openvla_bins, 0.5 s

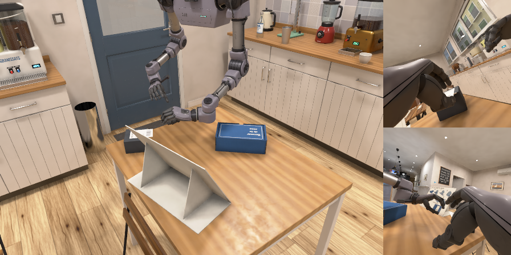R -158 -167 1587, 46 85 -25, -26 -14 -96, 85, tips 15 -3 124, 25 97 125, 5 98 125, -15 98 122, -38 96 106. L -130 -36 1435, -75 51 42, 66 57 49, 26, tips 15 -26 124, 22 -67 125, 5 -68 125, -13 -68 122, -33 -69 109. Base. Camera 810, -4 -86 -51

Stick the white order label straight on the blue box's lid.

128 128 128 128 128 128 226 128 128 128 128 128 128 128 128 128 128 128 128 128 128 128 108 169 110 99 107 129 70 128 128 128 128 128 128 128 128 128 128 128 128 128 128 128 128 128 128
